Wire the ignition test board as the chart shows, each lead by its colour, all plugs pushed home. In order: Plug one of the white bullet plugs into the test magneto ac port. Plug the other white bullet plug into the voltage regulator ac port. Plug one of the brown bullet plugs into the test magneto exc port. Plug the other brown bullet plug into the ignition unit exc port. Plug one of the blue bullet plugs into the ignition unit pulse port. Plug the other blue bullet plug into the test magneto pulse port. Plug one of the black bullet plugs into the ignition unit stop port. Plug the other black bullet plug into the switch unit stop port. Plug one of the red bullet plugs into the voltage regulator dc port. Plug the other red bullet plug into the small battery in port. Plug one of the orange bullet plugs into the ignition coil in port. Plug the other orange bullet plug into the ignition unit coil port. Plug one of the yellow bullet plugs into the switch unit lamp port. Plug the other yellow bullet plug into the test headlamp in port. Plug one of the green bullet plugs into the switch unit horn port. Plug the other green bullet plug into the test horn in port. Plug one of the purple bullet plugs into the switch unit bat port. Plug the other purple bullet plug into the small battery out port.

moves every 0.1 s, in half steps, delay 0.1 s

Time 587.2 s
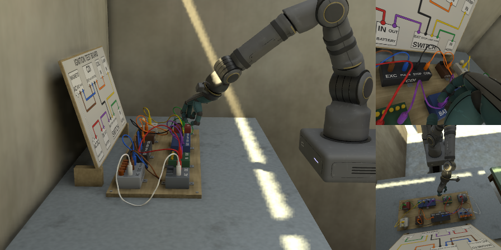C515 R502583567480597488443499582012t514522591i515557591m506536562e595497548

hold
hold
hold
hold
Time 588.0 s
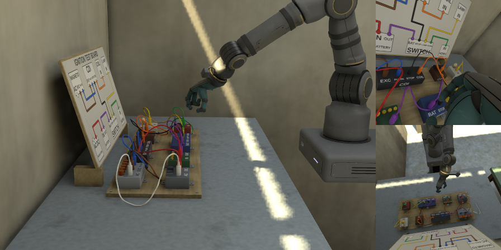C515 R507574568480597488443499582020t514517591i514562592m506536562e601493553

R623428500t499485511i499517513
R630432500t502482511i500516510
R632442501t502486506i501511504
R628452500t500492501i501506500
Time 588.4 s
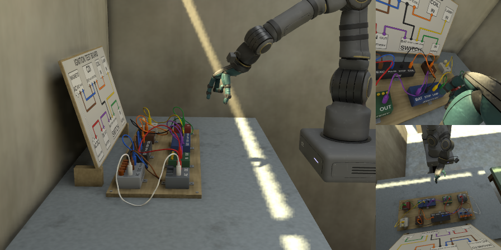C515 R526563568480597487443499582052t514496604i512585604m506536562e619488573

R612464502t499496499
R593474502
R560486503
R534492503
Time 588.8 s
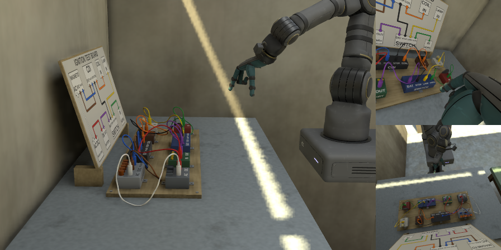C515 R542558568480597487443499582060t513490603i513589604m506536562e633493591

R513498501
hold
hold
hold
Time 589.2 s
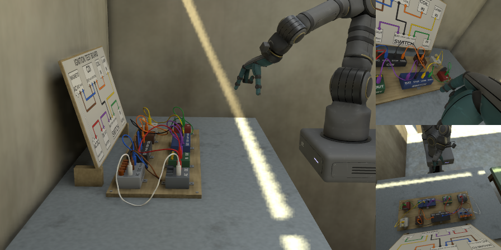C515 R545557568480597488443499582060t513490603i513589604m506536562e637495594

hold
hold
hold
hold
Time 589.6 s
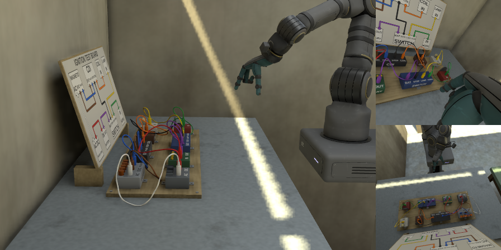C515 R545557568480597488443499582060t513490603i513589604m506536562e637495594

hold
hold
hold
hold
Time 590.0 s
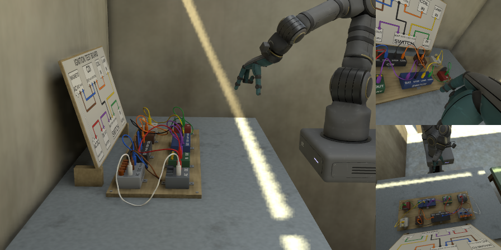C515 R545557568480597488443499582060t513490603i513589604m506536562e637495594

done
